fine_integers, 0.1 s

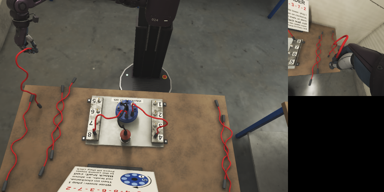R 406 -614 1216, -4 31 -95, 85 -50 -20, 7, tips 18 33 106, 17 54 107, 2 52 108, -8 34 55, -18 33 50. Base. Camera 1042 -153 2069, -44 7 -90, -2 100 8
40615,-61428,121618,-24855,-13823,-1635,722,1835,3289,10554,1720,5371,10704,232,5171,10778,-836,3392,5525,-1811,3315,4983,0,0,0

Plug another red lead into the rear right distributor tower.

40352,-61424,121710,-24864,-13837,-1682,0,1585,5748,9476,1701,4156,10392,383,3882,10199,-840,3381,5537,-1758,3296,4945,555,1,2
